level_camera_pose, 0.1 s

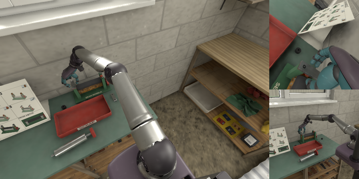R -419 657 580, -2 100 -1, -88 -2 -47, 37, tips 15 20 124, 24 73 125, 6 73 125, -10 40 66, -22 39 59. Base. Camera 803, 0 78 63, 100 0 0
R395664395498600499412498453037t500500500i500500500m500500500r500500500l500500500 B500500500

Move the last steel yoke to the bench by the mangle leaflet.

R395664395498600499412498453032t500505500i500495500m500495500
